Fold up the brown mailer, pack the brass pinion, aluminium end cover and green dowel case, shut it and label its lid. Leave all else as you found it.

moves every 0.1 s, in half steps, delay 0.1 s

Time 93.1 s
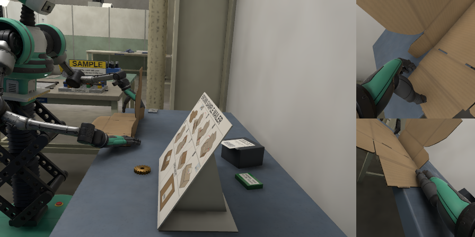C515 R446619530523593528557464573030t555604574i527645594m504653602r482645597l460622586e343565497 L441601659490599502403490522086t515503624i521403625m505403625r488402622l472403606e347563701

L498502500m499501500
R500500500i499499501 L498502500
hold
R498500498 Li500501500
hold
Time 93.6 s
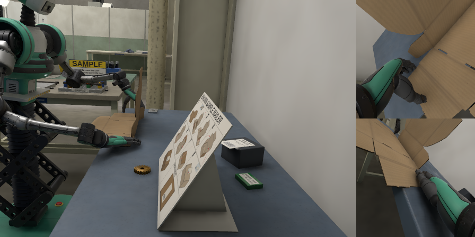C515 R446619530522593528557464574030t555604574i527644596m504653602r482645597l460622586e343565497 L441601659490599502403490522085t515503624i521403626m504403625r488402622l472403606e347563701

Li500501499
hold
hold
hold
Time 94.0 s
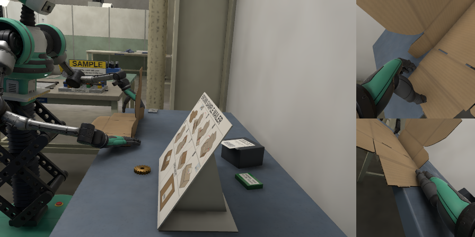C515 R446619530522593528557464573030t555604574i526644596m504653602r482645597l460622586e343565497 L441601659490599502403490522085t515503624i521404625m504403625r488402622l472403606e347563701

R528482501500498502500 L497484504500506498500i500499500
R554466503498498502500 L493470507499512496500
R562462514498498502500 L485476504497520491500
R548476526498496502500 L478500500496526489500
